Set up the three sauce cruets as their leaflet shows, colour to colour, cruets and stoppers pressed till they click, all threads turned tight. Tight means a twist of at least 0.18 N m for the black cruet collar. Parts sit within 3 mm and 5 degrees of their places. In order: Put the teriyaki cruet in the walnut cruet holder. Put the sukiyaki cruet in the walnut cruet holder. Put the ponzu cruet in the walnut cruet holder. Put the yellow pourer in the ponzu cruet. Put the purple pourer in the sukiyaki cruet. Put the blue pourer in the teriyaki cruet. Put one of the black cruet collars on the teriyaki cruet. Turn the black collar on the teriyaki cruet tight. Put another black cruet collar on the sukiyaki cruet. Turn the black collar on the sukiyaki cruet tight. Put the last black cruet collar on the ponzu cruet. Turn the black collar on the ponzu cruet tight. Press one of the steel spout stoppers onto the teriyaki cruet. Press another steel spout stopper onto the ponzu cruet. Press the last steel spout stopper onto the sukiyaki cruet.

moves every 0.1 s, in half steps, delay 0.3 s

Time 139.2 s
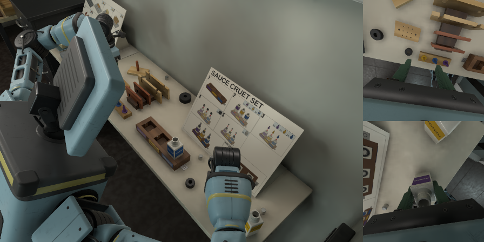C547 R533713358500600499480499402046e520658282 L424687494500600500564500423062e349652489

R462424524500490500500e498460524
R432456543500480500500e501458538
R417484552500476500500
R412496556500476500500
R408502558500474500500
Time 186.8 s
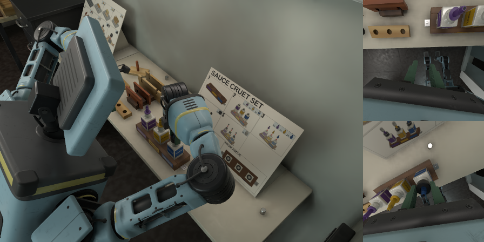C547 R496697407501600500534500406034e519641332 L433687437500600500542500409030e374641486

R499504498498612501500e487476500
R499504498499610503500
R499504498497610503500e485474499
R499504498497610503500
R499504498499612503500
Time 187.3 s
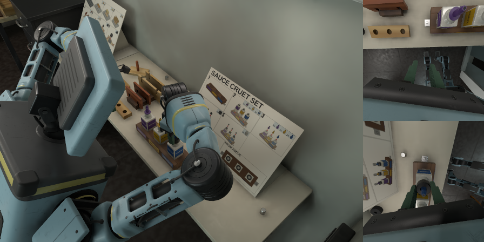C547 R496698407501600501438501422034e516634332 L433687437500600500542500409030e374641486

R499504498499610503500e481472500
R499504498497610503500
R499504498499606503500
R497504499499604503500e494492500
R497504499499606503500e504504499
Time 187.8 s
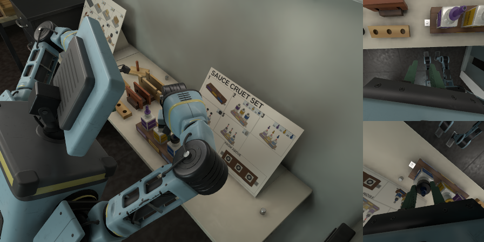C547 R496698407501600500401501512034e511627332 L433687437500600500542500409030e374642486

R497504499499606503500e502502499
R497504499499604503500e504504499
R497504499501606502500e503502497
R497504499501606502500e503504497
R497504499499604503500e504504499
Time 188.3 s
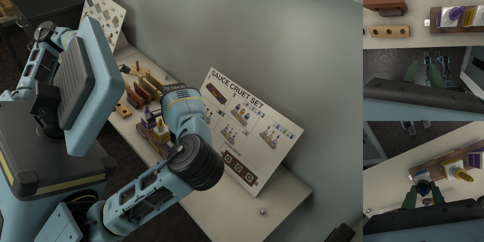C547 R496698406501600500454501589034e509624332 L433687437500600500542500409030e374642486

R497504499501604502500e502502499
R497504499501594502500e501500497
R498504501501574502500e508510499
R498504501501548502500e512516498
R498504501501522502500
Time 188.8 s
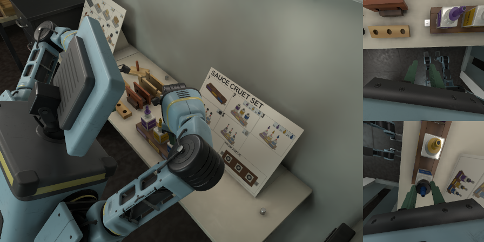C547 R496698406501600500548500588034e509624332 L433687437500600500542500409030e374641486

hold
hold
hold
R497502499501478502511e519526500
R499502498501452502500
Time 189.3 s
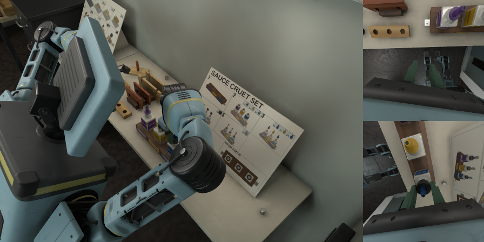C547 R496698406501600500577499563034e510626332 L433687437500600500542500409030e374642486

R500502500501424502500
R500500500500404500500
R500500500500394500500
R500500500502394499500
R500500500502394499500
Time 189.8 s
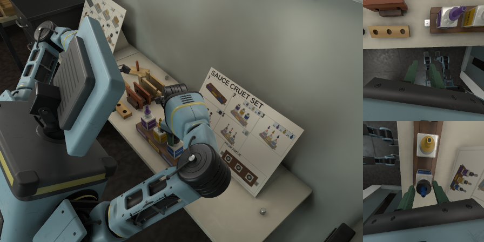C547 R496698406500600500544500590045e514631332 L433687437500600500542500409030e374641486

R500500500500392500500e510522503
R501500502500392500500
R500500500502394499500
R502500499502394499500e510520499
R502500499500394500500
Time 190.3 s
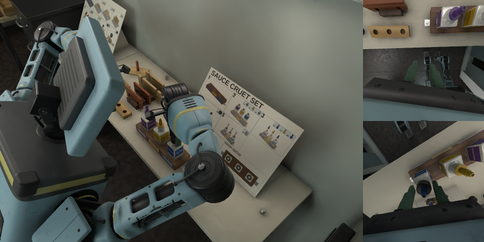C547 R496698406500600500449500586045e518639332 L433687437500600500542500409030e374642486

R500500500500394500500
R498502501500392500500e506516500
R500500500502394499500
R500500500502392499500e503508501
R500500500500392500500
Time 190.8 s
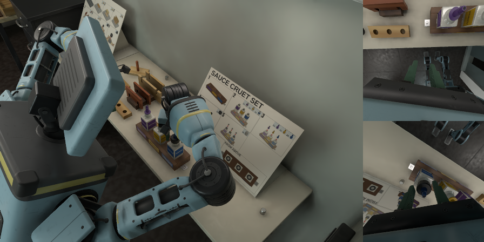C547 R496698406500600500400500504045e520645333 L433687437500600500542500409030e374641486

R500500500500392500500e503512503
R500500500500394500500
R500500500502394499500
R500500500502394499500e505518502
R500500500500394500500
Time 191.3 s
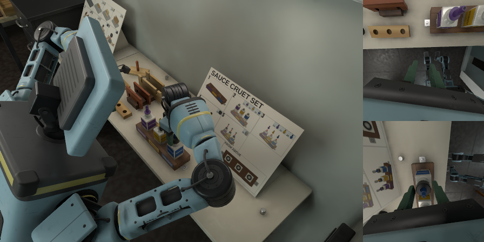C547 R496698406500600500443500418045e521648333 L433687437500600500542500409030e374642486

R501500502500394500500e503514503
R500502500500394500500
R500500500500394500500
R500500500500392500500e501510504
R500500500502394499500
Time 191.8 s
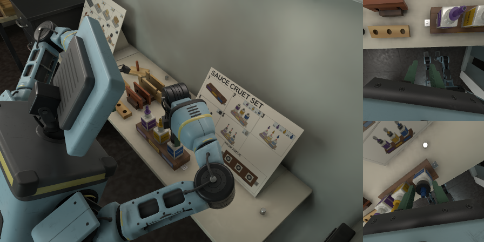C547 R496698406500600500538500408045e523653334 L433687437500600500542500409030e374641486

R500500500502396499500
R500500500500416500500
R500500500499442498477
R500500500499488498500
R500502500500536500500e500490494
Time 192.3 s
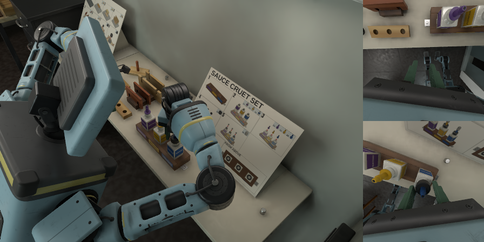C547 R496698406500600500598500480045e523657335 L433687437500600500542500409030e374642486

R502502499500576500500
R502502499500598500500
R502502499498608501500
R502502499498612501500e497484497
R502502499500612500500
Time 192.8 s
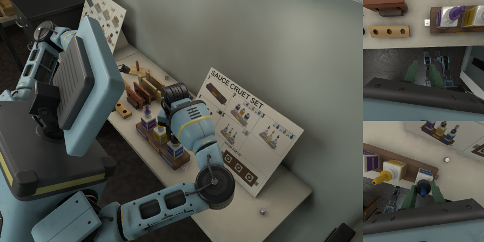C547 R496698406500600500591500459035e523656335 L433687437500600500542500409030e374641486

R502502499500610500500
R502502499498612501500e496480495
R502502499498612501500
R502502499498612501500
R502502499498610501500
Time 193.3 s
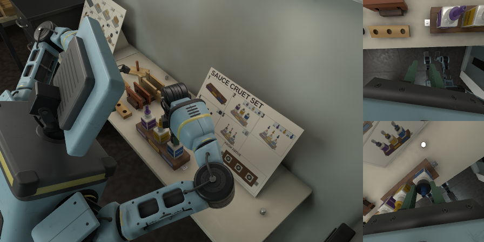C547 R496698407500600500513500401035e523653334 L433687437500600500542500409030e374642486

R501502497498610501500e494480496
R501502497498612501500
R501502497499612503500
R501502497499612503500e494478494
R501502497499612503500
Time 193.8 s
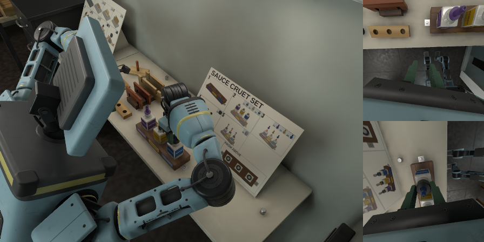C547 R496698407500600500422501437035e521648333 L433687437500600500542500409030e374642486

R501502497498612501500
R499502498499612503500
R499502498499612503500e489474498
R499502498499610503500
R499502498499612503500
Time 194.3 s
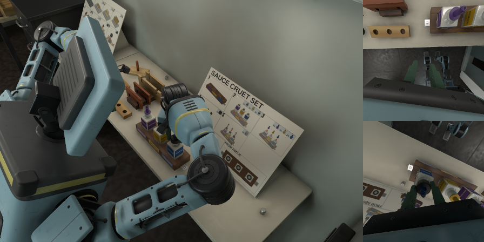C547 R496699407501600501406500535035e520642332 L433687437500600500542500409030e374641486

R499502498499612503500
R497502499499608503500
R497502499499610503500e485472499
R497502499499610503500
R497502499498610501500
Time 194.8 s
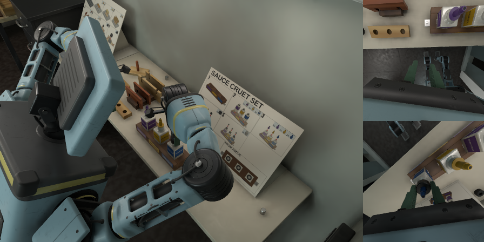C547 R496699407500600500482500598035e517636332 L433687437500600500542500409030e374642486

R498502501498604501500
R498502501499586503500
R498502501499562503500
R498502501498532501500
R498502501498510501500
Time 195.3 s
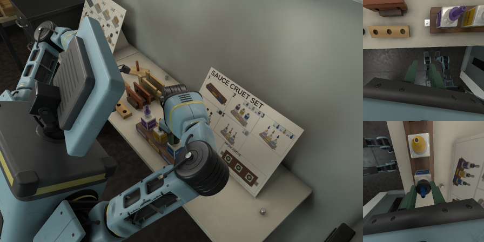C547 R496699406501600501573499569035e513629332 L433687437500600500542500409030e374642486

hold
hold
R498502501501478502510
R498502501501450502500e508510497
R500500500500422500500e519530500
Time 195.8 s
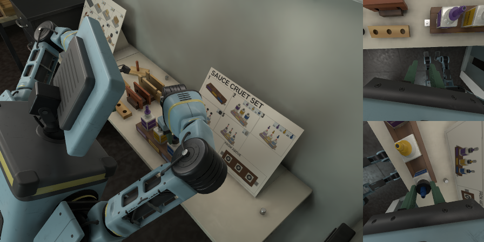C547 R496699406501600500586499552035e511627332 L433687437500600500542500409030e374642486

R500498500500402500500
R502500499500392500500
R502500499500390500500
R500500500502390499500
R501500502502390499500
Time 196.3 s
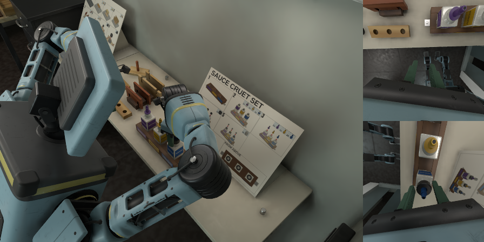C547 R496699406500600500538500592045e515633332 L433687437500600500542500409030e374642486

R502500499502388499500
R502500499500388500500
R500500500502390499500e506518506
R498500501502390499500
R500500500502390499500
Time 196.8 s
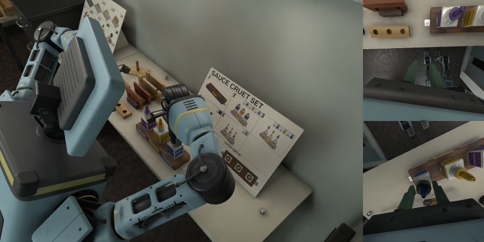C547 R496699406500600500440500580045e519641332 L433687437500600500542500409030e374642486

R500502500500390500500e506518504
R502500499500392500500e503508501
R500500500502394499500e501504502
R500500500502392499500
R500500500502390499500
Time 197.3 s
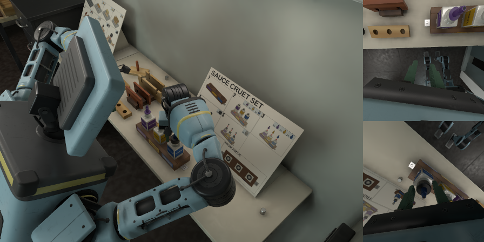C547 R496699406500600500400500491045e521646333 L433687437500600500542500409030e374641486

R500500500500390500500e504516505
R500500500500392500500
R500500500500390500500
R500500500502390499500e503514503
R500500500502390499500
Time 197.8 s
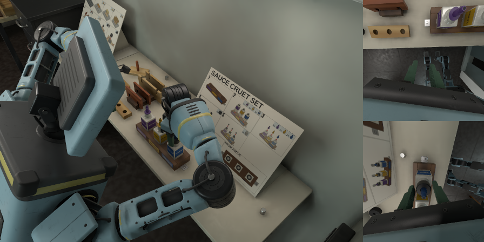C547 R496699406500600500455500411045e522650333 L433687437500600500542500409030e374642486

R500500500500390500500
R500500500500388500500e503516503
R500500500502388499500
R500500500502390499500
R500502500499394498500e501510504
